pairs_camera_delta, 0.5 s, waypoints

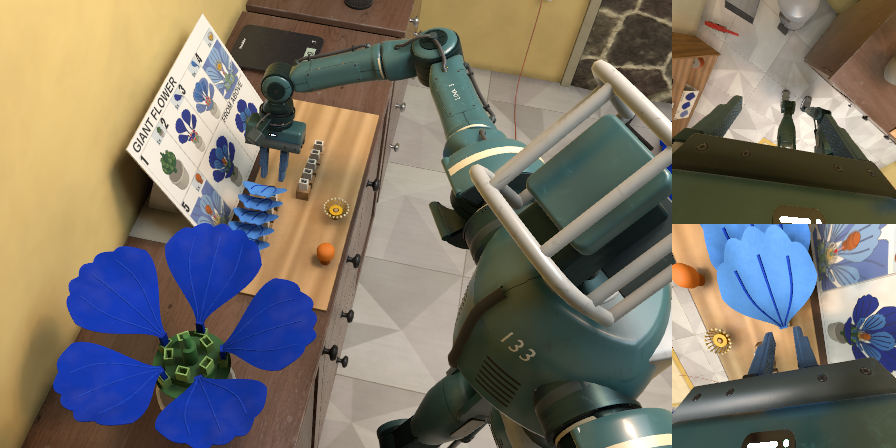R -129 -105 1541, -11 77 63, -97 -21 9, 26. L -32 423 872, -5 63 78, -21 -77 61, 110. Base. Camera 1242, 5 -63 -78

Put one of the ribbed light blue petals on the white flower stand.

R: position x=-3 y=+25 z=+31 rotation rx=-0.6 ry=+0.3 rz=-0.7 | L: position x=+0 y=+0 z=+0 | base forward=+0 left=+0 turn_left=+0.0
